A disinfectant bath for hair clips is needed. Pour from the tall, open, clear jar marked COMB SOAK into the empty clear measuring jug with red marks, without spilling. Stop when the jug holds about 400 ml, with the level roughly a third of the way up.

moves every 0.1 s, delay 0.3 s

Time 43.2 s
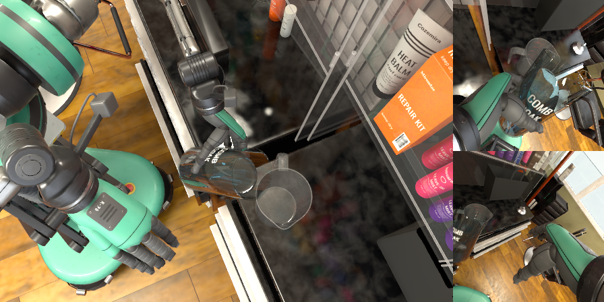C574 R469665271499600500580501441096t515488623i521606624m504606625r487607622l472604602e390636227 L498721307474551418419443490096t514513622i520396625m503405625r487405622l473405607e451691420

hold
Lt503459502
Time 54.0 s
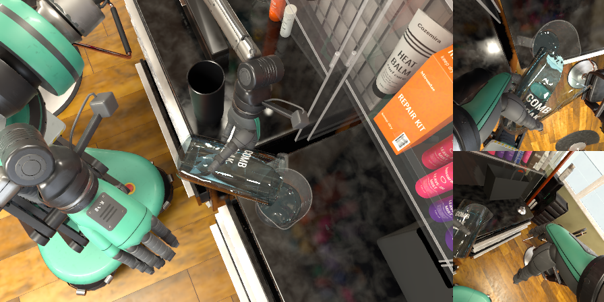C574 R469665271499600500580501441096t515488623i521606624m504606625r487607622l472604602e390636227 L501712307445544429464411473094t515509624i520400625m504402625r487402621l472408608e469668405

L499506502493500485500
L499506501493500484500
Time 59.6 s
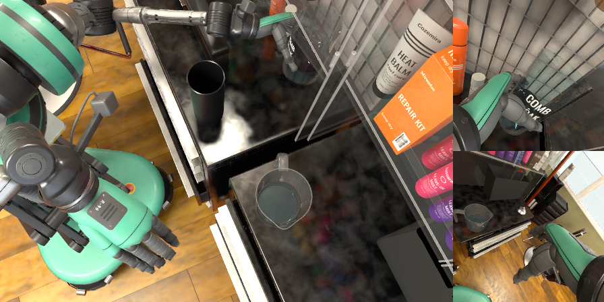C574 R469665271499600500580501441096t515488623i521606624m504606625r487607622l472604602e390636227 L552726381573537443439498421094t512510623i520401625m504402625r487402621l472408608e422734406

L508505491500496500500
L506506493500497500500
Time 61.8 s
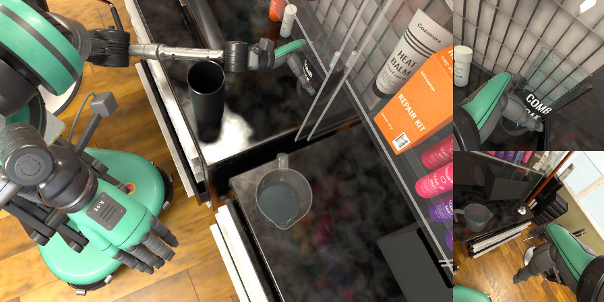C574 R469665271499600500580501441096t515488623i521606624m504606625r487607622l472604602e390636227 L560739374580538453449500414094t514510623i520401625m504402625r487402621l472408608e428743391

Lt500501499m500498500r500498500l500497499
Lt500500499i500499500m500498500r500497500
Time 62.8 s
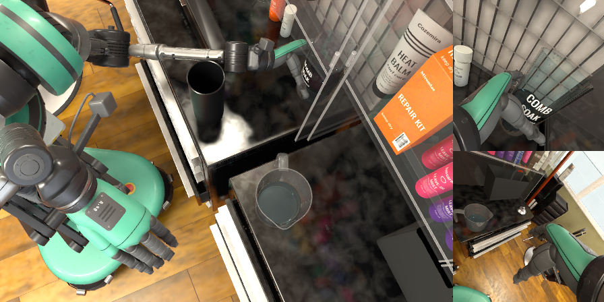C574 R469665271499600500580501441096t515488623i521606624m504606625r487607622l472604602e390636227 L560739374580538453449499414096t513529614i521379614m504382618r487380613l472387596e428743391

hold
L497498502
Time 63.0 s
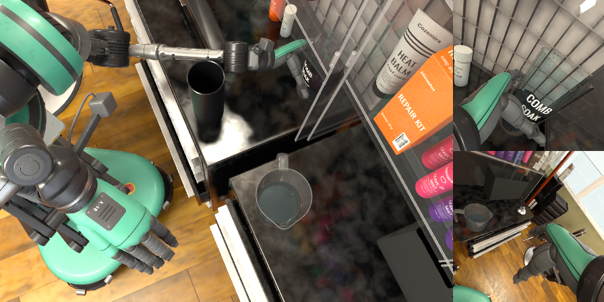C574 R469665271499600500580501441096t515488623i521606624m504606625r487607622l472604602e390636227 L560739374580538453449499414096t515528614i521379614m504379617r487379613l472385594e428743391

L493496505499501500500
L485490510499503500500
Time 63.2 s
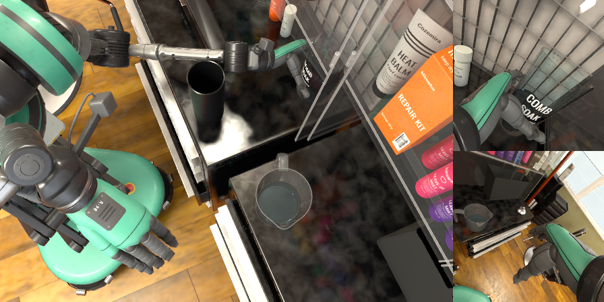C574 R469665271499600500580501441096t515488623i521606624m504606625r487607622l472604602e390636227 L560739374580538453449499414096t515526615i521380615m504379616r487379613l472385594e428743391

L478482514500505500500
L473475515500506500500
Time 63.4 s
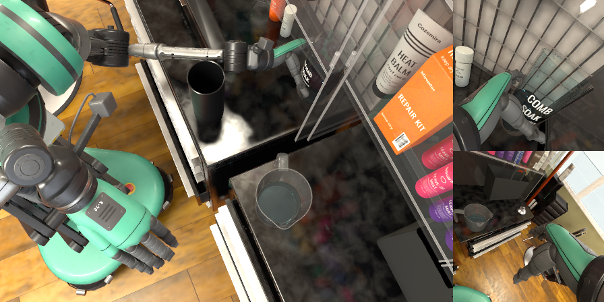C574 R469665271499600500580501441096t515488623i521606624m504606625r487607622l472604602e390636227 L559738375580537452449499414096t515526615i521380615m504379616r487379613l472385594e427743392

L471470515500507500500e476477534
L470467514500507500500e475474533
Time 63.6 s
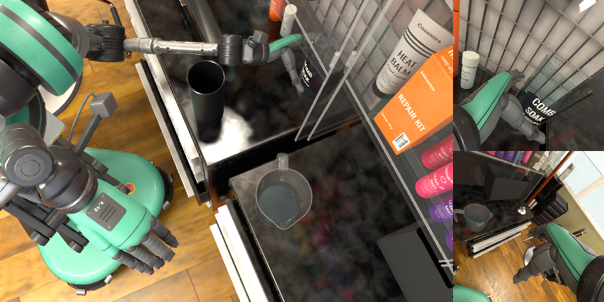C574 R469665271499600500580501441096t515488623i521606624m504606625r487607622l472604602e390636227 L555736377578537450447499415096t515526615i521380615m504379616r487379613l472385594e425742395

L470466512500507500500e476475527
L471466510500506500500e476477522
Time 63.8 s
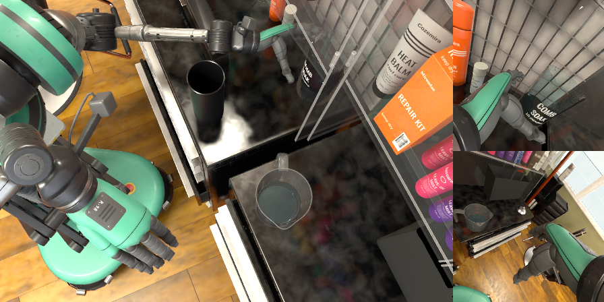C574 R469665271499600500581501441096t515488623i521606624m504606625r487607622l472604602e390636227 L549730380576537447443499418096t515526615i521380615m504379616r487379612l472385594e420739401

L471467507500506500500e477477519
L474471504500506500500
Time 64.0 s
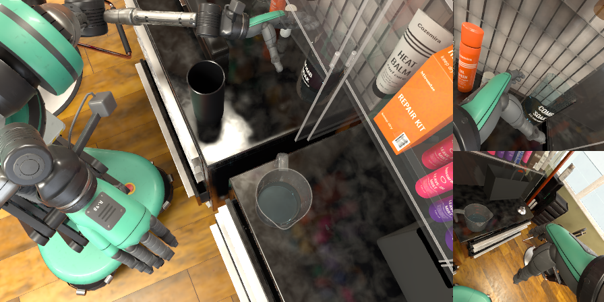C574 R469665271499600500580501441096t515488623i521606624m504606625r487607622l472604602e390636227 L542723383573537443439499421096t515526615i521380615m504379616r487379612l472385594e414733408

L478476501500505500500
L484483500500504500500
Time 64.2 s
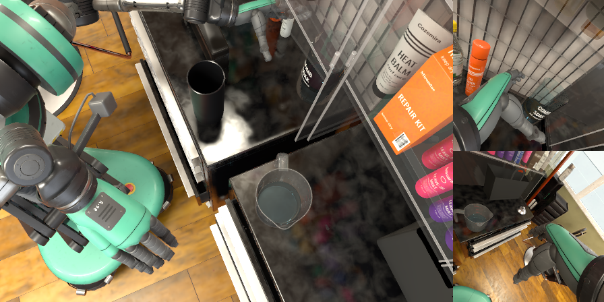C574 R469665271499600500580501441096t515488623i521606624m504606625r487607622l472604602e390636227 L536715385571537440436499424096t515526615i521380615m504379616r487379612l472385594e409728413

L490490500
L496495500
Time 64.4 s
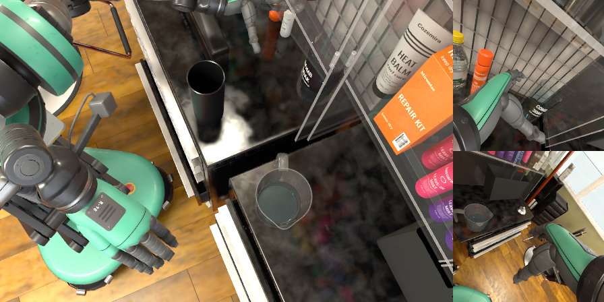C574 R469665271499600500580501441096t515488623i521606624m504606625r487607622l472604602e390636227 L530709385568538437432499426096t515526615i521380615m504379616r487379612l472385594e404724416

L499499499500501500500
L500500500
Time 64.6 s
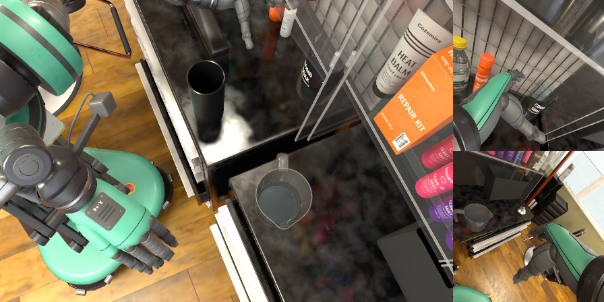C574 R469665271499600500580501441096t515488623i521606624m504606625r487607622l472604602e390636227 L526706385566538435431499428096t515526615i521380615m504379616r487379612l472385594e401721417

hold
hold
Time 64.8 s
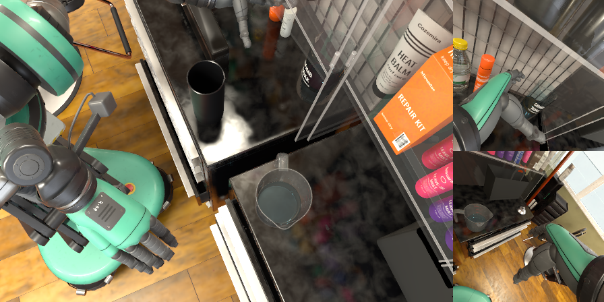C574 R469665271499600500580501441096t515488623i521606624m504606625r487607622l472604602e390636227 L526706385566538435430499428096t515526615i521380615m504379616r487379612l472385594e401721417

hold
hold
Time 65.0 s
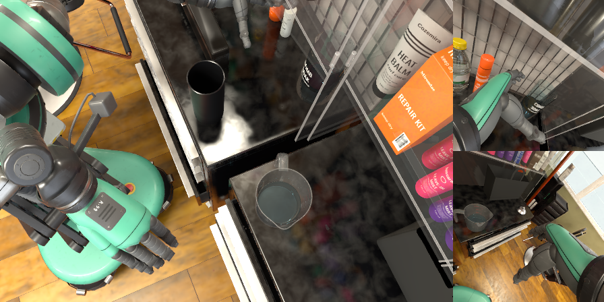C574 R469665271499600500580501441096t515488623i521606624m504606625r487607622l472604602e390636227 L526706385566538435430499429096t515526615i521380615m504379616r487379612l472385594e400720418

hold
hold
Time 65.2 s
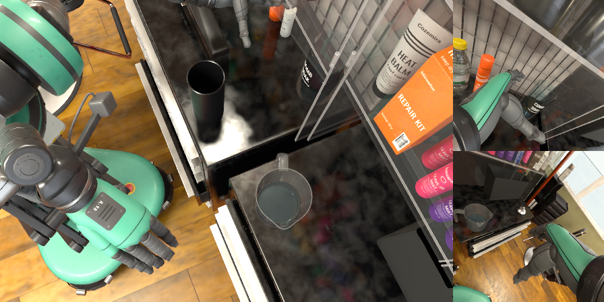C574 R469665271499600500580501441096t515488623i521606624m504606625r487607622l472604602e390636227 L526706385566538435430499429096t515526615i521380615m504379616r487379612l472385594e400720418

hold
hold
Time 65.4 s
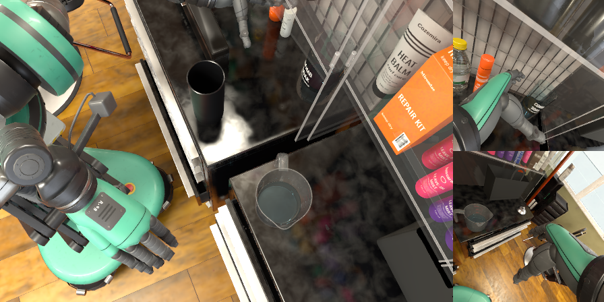C574 R469665271499600500580501441096t515488623i521606624m504606625r487607622l472604602e390636227 L526706385566538435430499429096t515526615i521380615m504379616r487379612l472385594e400720418

hold
hold
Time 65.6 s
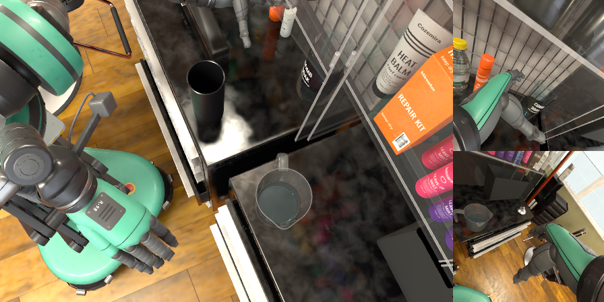C574 R469665271499600500580501441096t515488623i521606624m504606625r487607622l472604602e390636227 L526706385566538435430499429096t515526615i521380615m504379616r487379612l472385594e400720418

hold
hold
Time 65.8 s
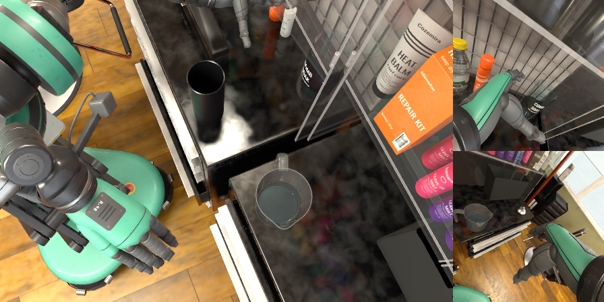C574 R469665271499600500580501441096t515488623i521606624m504606625r487607622l472604602e390636227 L526706385566538435430499429096t515526615i521380615m504379616r487379612l472385594e400720418

hold
hold
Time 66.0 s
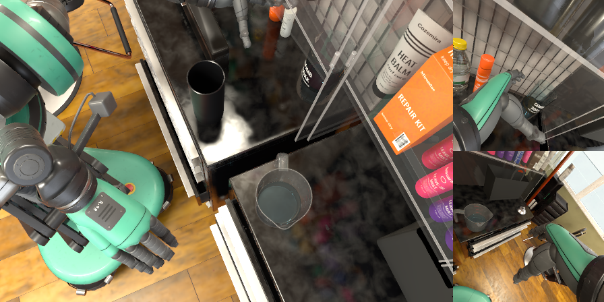C574 R469665271499600500580501441096t515488623i521606624m504606625r487607622l472604602e390636227 L526706385566538435430499429096t515526615i521380615m504379616r487379612l472385594e400720418

hold
hold
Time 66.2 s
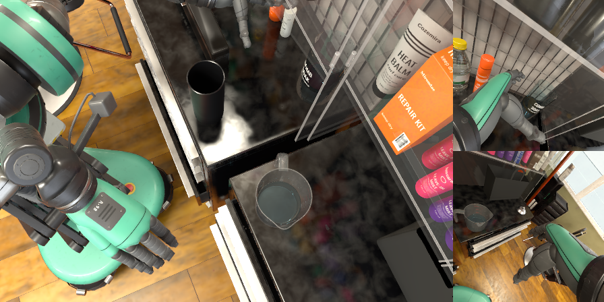C574 R469665271499600500580501441096t515488623i521606624m504606625r487607622l472604602e390636227 L526706385566538435430499429096t515526615i521380615m504379616r487379612l472385594e400720418

done
